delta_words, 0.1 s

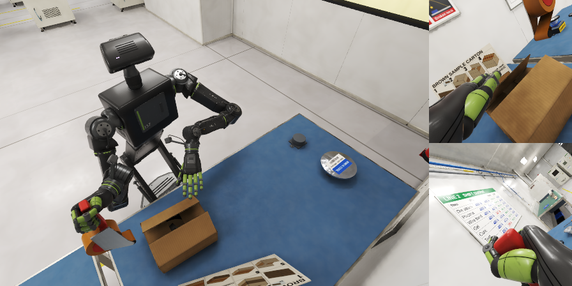R -343 574 208, 43 -7 -90, -88 -25 -40, 0, tips 49 67 95, 19 34 75, 5 32 75, -8 27 74, -19 28 73. L -143 847 520, -9 95 -30, -9 29 95, 30, tips 55 -104 75, 27 -144 96, 5 -153 102, -18 -145 98, -40 -122 85. Base. Camera 1851, -2 75 66, 100 3 0

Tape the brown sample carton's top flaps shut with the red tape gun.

R left 10 down 7 near 8 cw 2t497508494i500500498m500500497r500500498l502500497 L left 9 down 17 near 47 tipnear 2 cw 1 tipright 3 open 1t500500500i500500500m500499499r500500500l499499500 B500500500
